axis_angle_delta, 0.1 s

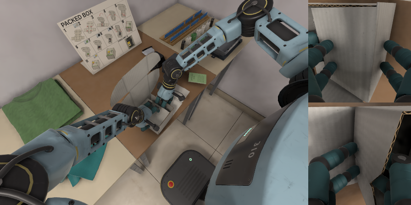R 431 -81 27, -4 30 -95, -11 95 30, 0, tips 19 -10 131, 19 5 127, -19 7 128, -19 -6 128. L 420 20 74, 6 -47 -88, -10 88 -47, 69, tips 19 41 131, 19 -44 131, -19 -44 130, -19 41 131. Base. Camera 209 185 654, 37 -35 -86, -72 -70 -2

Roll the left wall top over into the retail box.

right position: 0.0 0.3 0.0; rotation: -0.96 -0.13 0.24 0.4; thumb: 0.1 0.7 0.0; index: 0.0 -1.0 -0.5; middle: 0.0 -0.9 -0.4; ring: 0.0 1.0 -0.4
left position: 0.0 -0.1 -1.0; rotation: 0.92 0.39 -0.03 1.0; gripper: 5.4; thumb: 0.0 0.0 0.0; index: 0.0 0.4 0.1; middle: 0.0 0.3 0.1; ring: 0.0 0.0 0.0
base: 0.0 0.0 0.0
